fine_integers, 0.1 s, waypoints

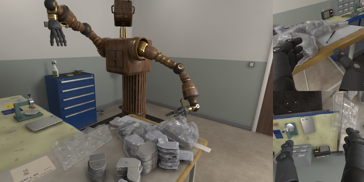R 684 2 566, -3 -1 -100, 2 100 -1, 126, tips 0 -75 145, 23 74 147, 0 74 147, -23 74 147. L 194 636 69, 92 -37 -10, -39 -87 -31, 79, tips 0 49 145, 23 -48 147, 0 -48 147, -23 -48 147. Camera 1193 1117 547, -74 -61 -26, -64 77 1
68364,237,56584,-351,-31115,148,12610,0,-7530,14509,2303,7363,14674,0,7364,14674,-2303,7364,14674,19425,63574,6916,21599,-7860,20683,7937,0,4902,14511,2303,-4770,14680,0,-4805,14710,-2303,-4796,14657

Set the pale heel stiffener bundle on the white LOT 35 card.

68392,312,56509,-288,-31195,91,12610,0,-7528,14510,2303,7360,14675,0,7360,14675,-2303,7360,14675,17386,62935,7293,21666,-7808,20594,7926,0,4942,14508,2303,-4809,14679,0,-4845,14709,-2303,-4902,14672
